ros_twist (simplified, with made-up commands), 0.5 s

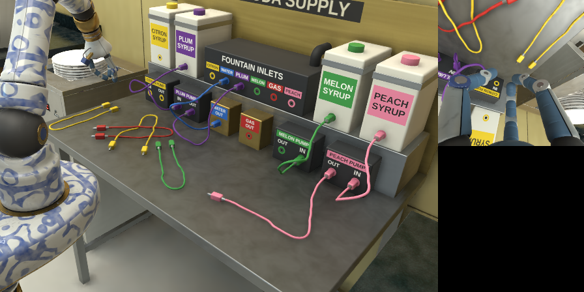R 521 352 164, 30 4 -95, 0 100 4, 21, tips 0 -36 146, 9 5 147, -8 5 146. Base. Camera -230 -817 648, 66 57 -49, 67 -74 4

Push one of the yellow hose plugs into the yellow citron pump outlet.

twist: {linear: {x: 0.026, y: 0.091, z: -0.170}, angular: {x: 0.01, y: -0.39, z: 0.01}}
gripper: {position: 0.021}
thumb: {thumb_x: 0.000, thumb_y: 0.000, thumb_z: 0.000}
index: {index_x: 0.000, index_y: 0.000, index_z: 0.000}
middle: {middle_x: 0.000, middle_y: 0.000, middle_z: 0.000}
cmd_vel: {linear: {x: 0.000, y: 0.000}, angular: {z: 0.000}}
